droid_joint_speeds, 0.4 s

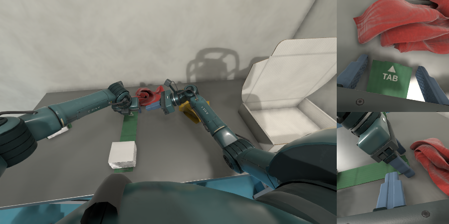R joints 30 15 -12 72 -98 73 -72, 570 -91 863, 26 89 -38, 96 -29 0, 0. L joints 75 5 -96 56 -118 57 47, 626 -6 815, 42 -11 -90, -24 -97 0, 82. Torso joints 385. Base. Camera 103 -26 1314, 66 -23 -72, -33 -94 0

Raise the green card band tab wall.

[-0.01, 0.00, 0.00, 0.01, 0.00, 0.00, 0.01, 1.00, 0.02, 0.02, 0.00, 0.05, -0.01, 0.02, 0.02, 0.28, 0.000, 0.000, 0.000, 0.000]
